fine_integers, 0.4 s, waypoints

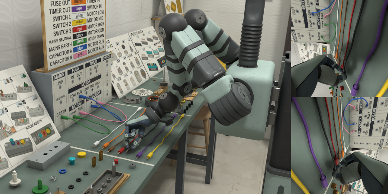R 386 -178 23, 1 -59 -81, 100 1 1, 2, tips 13 29 103, 13 50 104, 6 38 53, -8 36 47. L 391 202 23, 1 59 -81, -100 1 -1, 1, tips 12 -30 104, 13 -49 106, 5 -37 53, -8 -35 47. Base. Camera -43 1190 566, 34 -88 -32, -93 -37 3
38632,-17808,2259,18526,18588,-5932,197,1256,2917,10317,1331,4976,10411,585,3772,5328,-842,3579,4734,39118,20232,2255,-18500,18613,5939,104,1219,-2970,10411,1311,-4940,10562,547,-3729,5334,-832,-3507,4735,0,0,0

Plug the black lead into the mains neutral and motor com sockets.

43286,-16071,9891,16436,20288,-4699,0,1363,3067,10321,1330,4830,10418,587,3772,5438,-838,3507,4816,43741,19925,10152,-16482,20319,4699,6,1322,-3521,10261,1411,-4339,10362,547,-3728,5447,-834,-3551,4853,8,-3,-1
